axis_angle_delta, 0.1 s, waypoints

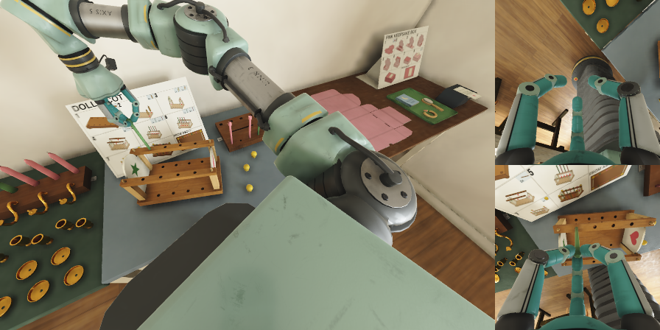R 605 -85 288, 0 -4 -100, -94 -34 1, 9, tips 0 -12 146, 11 7 146, -10 5 146. L 339 369 321, 0 0 -100, 81 -58 0, 38, tips 0 27 146, 24 -14 147, -23 -14 147. Base. Head -46 54. Camera 77 -50 609, 40 -42 -81, -72 -70 0

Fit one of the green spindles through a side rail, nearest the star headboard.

right position: 0.0 0.0 -5.7; gripper: 0.0; thumb: 0.0 1.1 -0.6; index: -1.6 -1.0 -1.1; middle: 1.6 -0.8 -1.0
left position: 0.0 -0.1 0.1; rotation: 1.00 0.08 -0.02 0.1; gripper: 3.9; thumb: 0.0 0.0 0.0; index: 0.0 0.0 0.0; middle: 0.0 0.0 0.0
base: 0.0 0.0 0.0
head: 0.9 0.0
